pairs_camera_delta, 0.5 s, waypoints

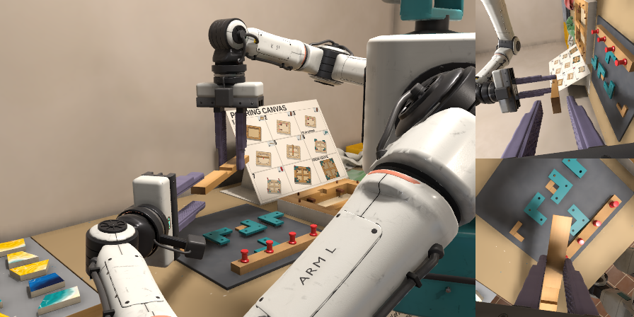R -13 10 1009, 2 97 23, 95 5 -32, 27. L -72 57 833, 32 -22 92, 3 97 22, 40. Base. Camera 458, -2 -97 -23

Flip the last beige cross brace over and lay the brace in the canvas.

R: position x=+0 y=+0 z=+0 rotation rx=-0.1 ry=+0.0 rz=+0.0 grip=-27 | L: position x=+14 y=-10 z=+43 rotation rx=-0.1 ry=+0.1 rz=-0.2 | base forward=+0 left=+0 turn_left=+0.0
